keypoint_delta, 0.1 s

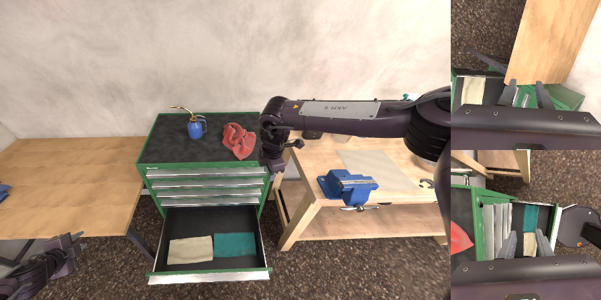R 168 520 421, 10 99 7, 21 5 -98, 35. L -518 664 231, -20 71 67, -24 -70 67, 35. Base. Head 0 43. Camera 1586, 0 69 73, 100 0 0

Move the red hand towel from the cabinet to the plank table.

R505498507499499502505500503 L535462520504514491508508487 B500500500
